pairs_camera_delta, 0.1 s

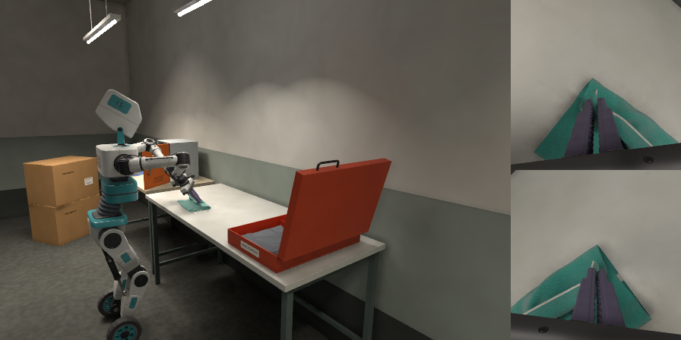R -392 218 2281, 50 75 42, -15 56 -82, 4. L -492 183 2467, 50 75 43, 86 -35 -37, 8. Base. Camera 1512, 1 -98 -19

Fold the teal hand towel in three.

R: position x=-5 y=+5 z=-2 rotation rx=+2.4 ry=+0.9 rz=-4.3 grip=-3 | L: position x=-2 y=+4 z=-2 rotation rx=+2.3 ry=+0.8 rz=-4.1 grip=+1 | base forward=+0 left=+0 turn_left=+0.0
